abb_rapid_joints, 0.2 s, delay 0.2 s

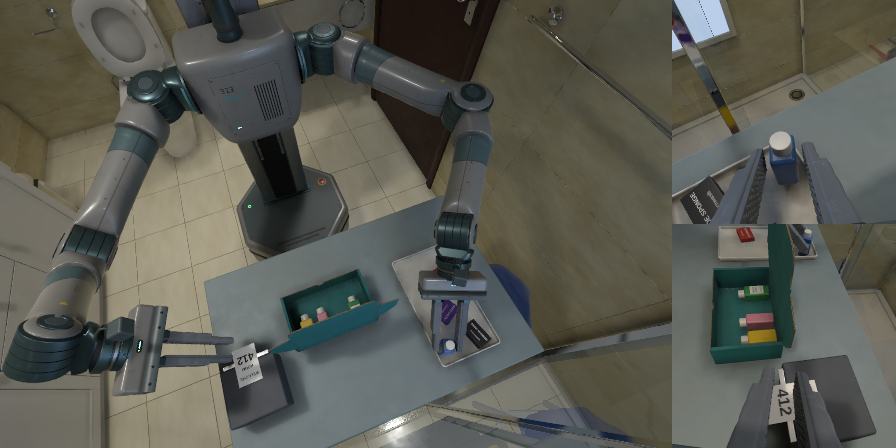R joints 77 34 -38 73 -87 96 -39, 751 -213 171, 18 65 -74, 96 -27 0, 20. L joints 89 38 -91 78 -110 43 26, 888 215 43, 69 -28 -67, -38 -92 0, 37. Torso joints 573. Base. Camera 903 -8 797, -46 12 -88, 35 93 -6
T_ROB_R: MoveAbsJ [76.7,34.4,-38.3,72.6,-87.0,95.8,-39.0], vmax, fine, tool0;
T_ROB_R: g_MoveTo 20.1;
T_ROB_L: MoveAbsJ [88.7,38.3,-90.8,78.2,-110.1,42.8,26.4], vmax, fine, tool0;
T_ROB_L: g_MoveTo 37.4;
Set_torso [573.1];
Set_base [0.0,0.0,0.0];

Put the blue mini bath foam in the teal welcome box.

T_ROB_L: MoveAbsJ [88.7,38.3,-90.7,78.0,-109.4,42.7,25.4], vmax, fine, tool0;
T_ROB_L: g_MoveTo 20.4;
Set_base [0.0,0.1,0.0];
